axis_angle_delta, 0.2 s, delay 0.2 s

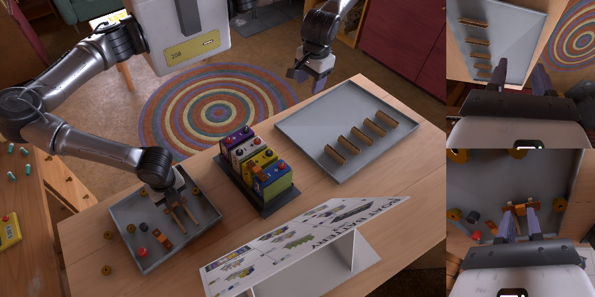R 497 -293 52, 0 0 -100, -12 99 0, 24. L 457 206 208, 0 0 -100, -100 -9 0, 47. Base. Camera 954 -295 799, -57 23 -79, 48 87 -10

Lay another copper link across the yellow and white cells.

right position: 0.0 0.0 -2.0; rotation: -0.14 0.03 0.99 0.2
left position: 0.0 0.0 0.0
base: 0.0 0.0 0.0
